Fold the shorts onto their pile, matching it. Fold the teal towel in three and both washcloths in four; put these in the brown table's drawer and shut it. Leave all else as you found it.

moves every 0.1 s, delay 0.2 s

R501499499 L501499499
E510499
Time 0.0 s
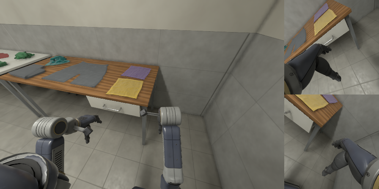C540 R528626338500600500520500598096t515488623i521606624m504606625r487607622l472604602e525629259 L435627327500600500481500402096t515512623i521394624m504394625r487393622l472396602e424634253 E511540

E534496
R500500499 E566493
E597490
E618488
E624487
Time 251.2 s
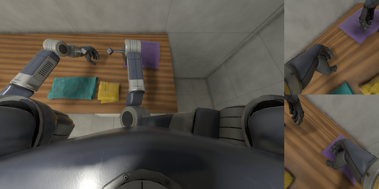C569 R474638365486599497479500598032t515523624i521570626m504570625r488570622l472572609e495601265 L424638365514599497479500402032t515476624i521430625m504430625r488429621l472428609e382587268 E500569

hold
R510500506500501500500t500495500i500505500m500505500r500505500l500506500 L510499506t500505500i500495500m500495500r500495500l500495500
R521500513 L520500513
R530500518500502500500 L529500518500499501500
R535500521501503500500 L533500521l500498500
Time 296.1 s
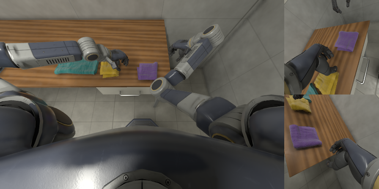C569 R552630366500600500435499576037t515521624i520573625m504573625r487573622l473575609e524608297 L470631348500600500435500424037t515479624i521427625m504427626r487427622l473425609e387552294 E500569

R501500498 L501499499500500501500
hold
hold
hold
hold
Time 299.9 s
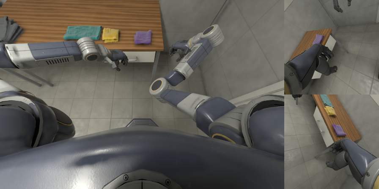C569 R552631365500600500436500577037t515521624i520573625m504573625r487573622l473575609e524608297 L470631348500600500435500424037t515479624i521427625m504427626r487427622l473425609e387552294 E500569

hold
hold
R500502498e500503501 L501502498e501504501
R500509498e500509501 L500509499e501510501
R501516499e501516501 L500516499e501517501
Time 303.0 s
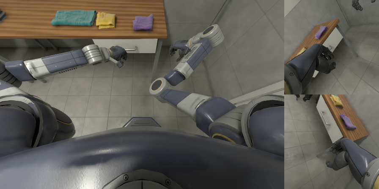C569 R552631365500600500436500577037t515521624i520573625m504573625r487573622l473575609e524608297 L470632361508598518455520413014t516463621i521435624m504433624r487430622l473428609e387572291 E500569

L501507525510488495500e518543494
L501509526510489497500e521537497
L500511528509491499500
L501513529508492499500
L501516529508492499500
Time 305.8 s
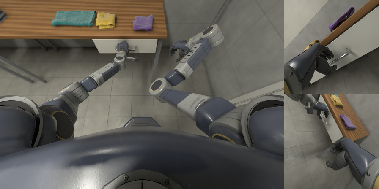C569 R552631365500600500436500577037t515521624i520573625m504573625r487573622l473575609e524608297 L471657406500582557500557418030t515475624i521431625m504431625r487430622l473428609e422612295 E500569

L500507506
L501505504
L500503502
hold
hold
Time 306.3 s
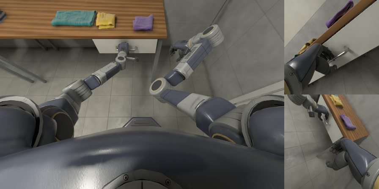C569 R552631365500600500436500577037t515521624i520573625m504573625r487573622l473575609e524608297 L471661410500582557500557418030t515475624i521431625m504431625r487430622l473428609e426611297 E500569

L500499499
hold
Lt500497500i500504500m500504500r500504500l500504500
Lm500505500r500505500l500505500
Li500504500r500505500l500505500
Lt500497500i500504500m500505500r500505500l500505500
Li500504500m500505500r500505500l500505500
Li500504500m500505500r500505500l500505500
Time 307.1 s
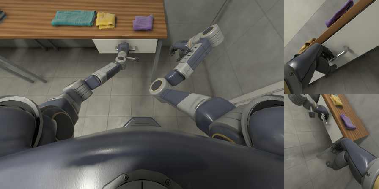C569 R552631365500600500436500577037t515521624i520573625m504573625r487573622l473575609e524608297 L471661410500582557500557418023t516473624i521434625m504435625r487434622l473432609e426611298 E500569

Lt499497500i500505500m500505500r500505500l500505500
Li500505500m500505500r500505500l500505500
Lt500497500i500505500m500505500r500505500l500505500
Lt500497501i500505500m500505500r500501500l500505500
Lt500497501i500505500m500505500l500499500
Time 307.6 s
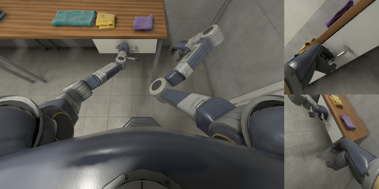C569 R552631365500600500436500577037t515521624i520573625m504573625r487573622l473575609e524608297 L471661410500582557500557418013t515469624i521441625m504442625r487441622l473439609e426611298 E500569

Lt500496500i500501500m500505500r500499499l500499500
Lt500494500m500500499
Lt500494499
Lt500495500m500499499
Lt500495500
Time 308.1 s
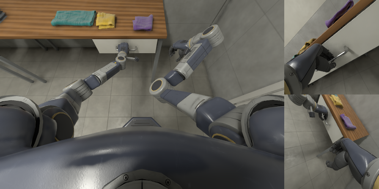C569 R552631365500600500436500577037t515521624i520573625m504573625r487573622l473575609e524608297 L471661410500582557500557418004t515464624i521443626m504447626r487442622l472440609e426611298 E500569

Lt500495498i500505498m500502499l500501500
Lt502484493i499511496m501505498r501502499l500502499
Lt503474487i499517493m501508496r501504499l501503499
Lt504473486i499518493m501509496r501505498
hold
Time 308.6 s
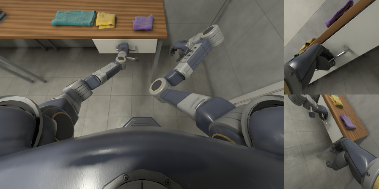C569 R552631365500600500436500577037t515521624i520573625m504573625r487573622l473575609e524608297 L471661410500582557500557418000t515458624i521444625m504446625r487441622l472440609e426611298 E500569

Li498516493m500506497
Lt502475487
Li496516492
hold
L501497497
L501497493
L501498488
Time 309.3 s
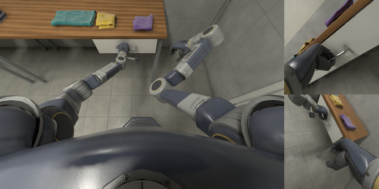C569 R552631365500600500436500577037t515521624i520573625m504573625r487573622l473575609e524608297 L470662410499582557499557418000t516456623i524446625m504449624r488443621l473440609e427611297 E500569

L501498480
L501498474t502477489i495519492m500507497e489509484
L501498472e489509483
L501498473
L500498474
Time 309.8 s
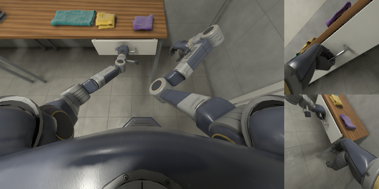C569 R552631365500600500436500577037t515521624i520573625m504573625r487573622l473575609e524608296 L470662403499582557499557418000t516455622i520444625m504448625r488442621l473439609e423613293 E500569

L499498474
L499498473
L499498473
L499498474e496508479
L499498474e496507479
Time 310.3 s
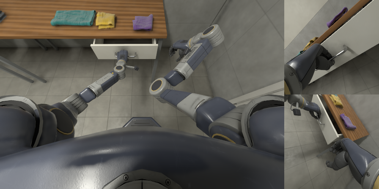C569 R552631365500600500436500577037t515521624i520573625m504573625r487573622l473575609e523608296 L470662391499582557499557418000t515454622i517444626m503448625r488442621l472439609e420619282 E500569

L499498474e498508477
L499498474t503479489i503521491m502508495l501505499e499508476
L499498474e500508476
L499498474e500507476
L500498473e500505476
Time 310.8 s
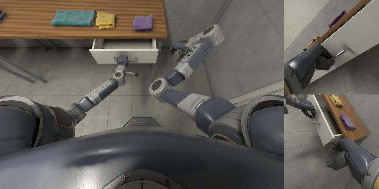C569 R552631365500600500436500577037t515521624i520573625m504573625r487573622l473575609e523608296 L470662380499582557498557418000t515454622i518444626m504448625r488442621l473439609e418622271 E500569

L500498474
L500498476
L500498479t501480490l499505499
L500498482
L500498486
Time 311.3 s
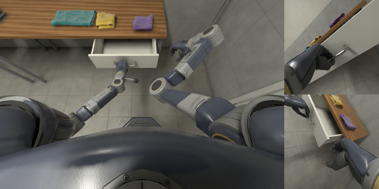C569 R552631365500600500436500577037t515521624i520573625m504573625r487573622l473575609e524608297 L470662369499582557499557418000t516454622i520444626m505448625r488442621l473439609e417625260 E500569

L500498490
hold
hold
hold
Le504503494
Le513508486
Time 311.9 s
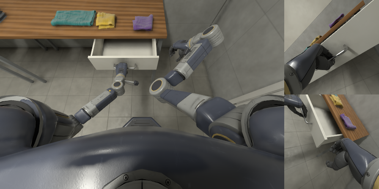C569 R552631365500600500436500577037t515521624i520573625m504573625r487573622l473575609e524608297 L470662366499582557499557418000t516454622i520444626m505448625r488442621l473439609e416625257 E500569

Lt500481491l499506499e520510481
Le522509480
Le522507482
L500498496e519506486
Le511503492
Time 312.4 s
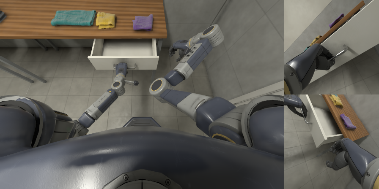C569 R552631365500600500436500577037t515521624i520573625m504573625r487573622l473575609e524608297 L470662365499582557499557418000t516454623i520444626m505448625r488442621l472439610e423628251 E500569

Lm499507496l500507498
hold
hold
L500498493
L500498489
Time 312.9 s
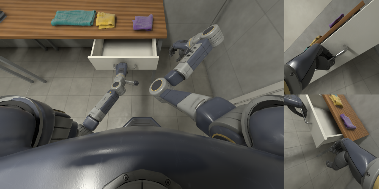C569 R552631365500600500436500577037t515521624i520573625m504573625r487573622l473575609e524608297 L470662365499582557499557418000t516455623i520444626m504448624r488443621l472439609e429630247 E500569

L500498485
L499498482e479493500
L499498481e475491503
L500498481e478491503
L500499481e480491503
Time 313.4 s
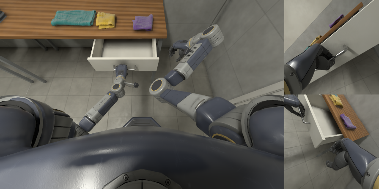C569 R552631365500600500436500577037t515521624i520573625m504573625r487573622l473575609e524608297 L470662361499582557499557418000t515455623i519444626m503448624r488443621l472439609e422628247 E500569

L499499480e480491505
L499499480e483492502
L499499481e487493500
L499499481t500482491r500504498e487492503
L499499481e485490506
